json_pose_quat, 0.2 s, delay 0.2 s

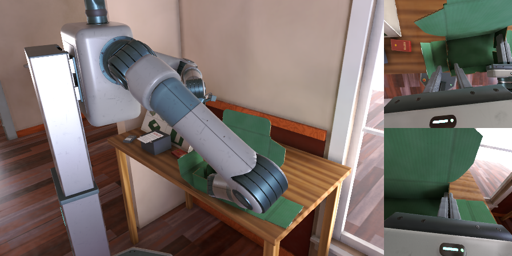R 510 -279 49, 90 17 -41, 19 -98 1, 2. L 363 -77 156, 8 2 -100, 33 -94 0, 40. Base. Camera -185 -1005 729, 44 80 -41, 87 -50 -4
{"right": {"position": [0.510, -0.279, 0.049], "rotation": [0.047, -0.836, -0.081, -0.540], "gripper": 0.002}, "left": {"position": [0.363, -0.077, 0.156], "rotation": [0.005, -0.985, -0.167, -0.043], "gripper": 0.040}, "base": [0.000, 0.000, 0.000]}

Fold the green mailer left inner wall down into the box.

{"right": {"position": [0.510, -0.279, 0.045], "rotation": [0.050, -0.836, -0.079, -0.541], "gripper": 0.000}, "left": {"position": [0.349, 0.025, 0.138], "rotation": [-0.021, -0.985, -0.169, -0.008], "gripper": 0.050}}
